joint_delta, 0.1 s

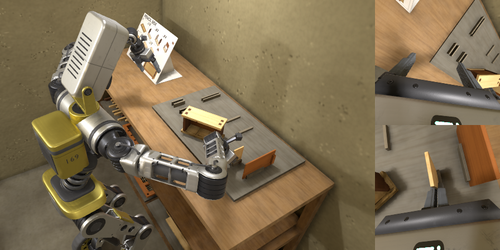R joints 104 68 -122 114 -129 54 72, 503 -329 55, 58 -9 -81, -15 -99 0, 5. L joints 90 59 -71 99 -94 86 58, 517 276 207, 38 -15 -91, 27 -93 27, 99. Torso joints 365. Base. Camera -267 -839 1014, 52 55 -65, 75 -66 5

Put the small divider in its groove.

R507503504503510507491495 B500500500
